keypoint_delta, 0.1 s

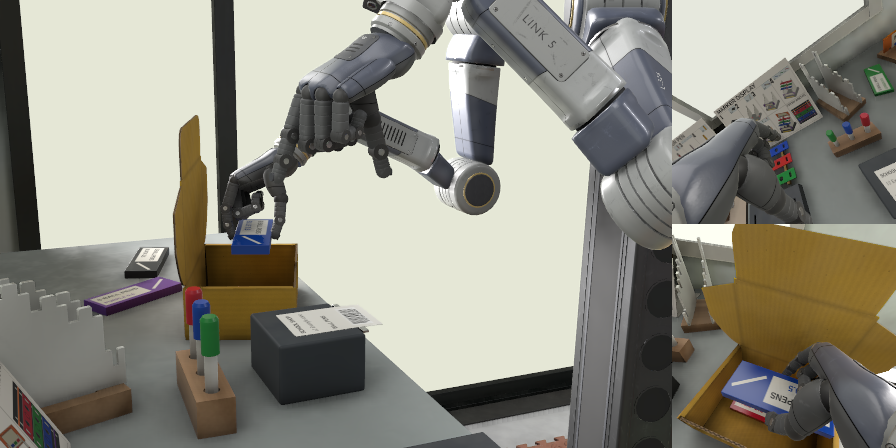R -125 318 1206, 1 89 -46, -100 0 -4, 32, tips 15 14 124, 15 78 125, 6 45 63, -10 42 56, -22 41 51. L -3 149 806, -5 100 2, 89 3 45, 72, tips 15 12 123, 15 -105 124, 6 -43 75, -10 -40 66, -21 -39 60. Base. Camera 444, 0 25 97, 100 0 0

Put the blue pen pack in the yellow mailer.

R502507490483500499514500500t501518497i502482497m500500500r500500500l500500500 L500500500t500500500i500500500m500501501r500500500l500500500 B500500500
